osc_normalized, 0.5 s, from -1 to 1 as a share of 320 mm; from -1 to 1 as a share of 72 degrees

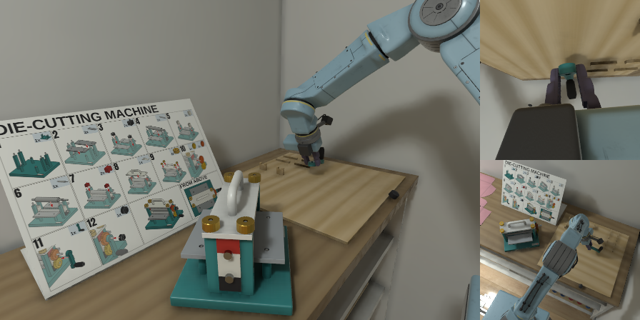R 573 -179 69, -7 -45 -89, 99 4 -10, 23. Base. Camera 228 539 336, 64 -70 -32, -75 -66 -3

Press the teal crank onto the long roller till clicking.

[0.032, 0.305, 0.062, 0.387, 0.193, 0.104, 0.64, 0.000, 0.000, 0.000]
